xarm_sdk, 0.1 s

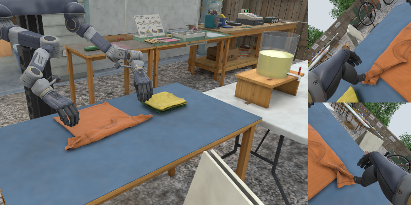R 717 -179 111, 23 10 -97, 89 38 25, 37, tips 15 21 124, 21 73 125, 4 73 126, -12 74 122, -27 76 110. L 718 199 113, 22 -10 -97, -90 37 -24, 37, tips 14 -21 124, 21 -73 125, 4 -73 125, -12 -74 122, -28 -76 109. Base. Camera 1650 -597 639, -66 63 -41, 68 73 3
right.set_servo_cartesian([716.7, -179.0, 110.9, 165.7, -0.5, 112.9])
right.set_gripper_position(325)
right.move_thumb(14.7, 21.1, 124.4)
right.move_index(21.3, 72.8, 125.4)
right.move_middle(4.1, 72.9, 125.8)
right.move_ring(-12.4, 73.8, 121.7)
right.move_little(-27.4, 75.7, 109.7)
left.set_servo_cartesian([717.8, 198.8, 112.5, -166.2, -0.3, -112.7])
left.set_gripper_position(332)
left.move_thumb(14.4, -20.6, 124.1)
left.move_index(20.7, -73.2, 125.0)
left.move_middle(4.2, -73.1, 125.2)
left.move_ring(-12.4, -73.7, 121.7)
left.move_little(-27.9, -75.6, 109.1)
base.move(0.0, 0.0, 0.0)

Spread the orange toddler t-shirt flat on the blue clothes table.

right.set_servo_cartesian([693.6, -162.5, 124.3, 162.2, -0.4, 117.4])
right.set_gripper_position(347)
right.move_thumb(14.7, 19.3, 124.4)
right.move_index(21.3, 74.0, 125.4)
right.move_middle(4.2, 73.7, 125.8)
right.move_ring(-12.3, 74.0, 121.7)
right.move_little(-27.4, 76.4, 109.7)
left.set_servo_cartesian([694.3, 183.1, 125.9, -162.7, -0.4, -117.2])
left.set_gripper_position(343)
left.move_thumb(15.0, -20.0, 124.1)
left.move_index(20.7, -73.4, 125.0)
left.move_middle(4.2, -73.9, 125.1)
left.move_ring(-12.4, -73.9, 121.7)
left.move_little(-27.8, -76.8, 109.1)
